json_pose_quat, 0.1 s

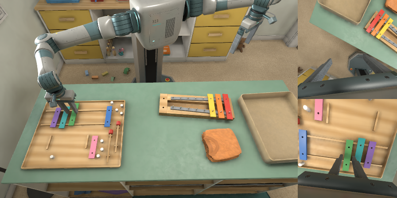R 330 -661 833, 0 0 -100, -38 -92 0, 38. L 431 332 1027, 1 0 -100, 24 -97 0, 128. Base. Camera 960 -454 1658, -53 22 -82, 40 92 -1
{"right": {"position": [0.330, -0.661, 0.833], "rotation": [0.001, -0.981, 0.195, -0.001], "gripper": 0.038}, "left": {"position": [0.431, 0.332, 1.027], "rotation": [0.000, 0.993, 0.121, 0.003], "gripper": 0.128}, "base": [0.000, 0.000, 0.000]}

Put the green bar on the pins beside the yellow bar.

{"right": {"position": [0.329, -0.662, 0.812], "rotation": [0.001, -0.981, 0.192, 0.000]}}
